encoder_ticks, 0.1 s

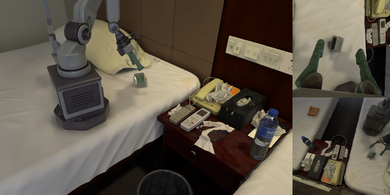R joints -31 40 144 -130 31 -10, 323 94 681, 42 -20 -88, -16 -98 15, 90. Camera -144 -828 1181, 41 72 -56, 87 -49 0
1697,2509,3689,563,2399,1930,90

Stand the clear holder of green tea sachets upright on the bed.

1698,2495,3690,586,2386,1904,90
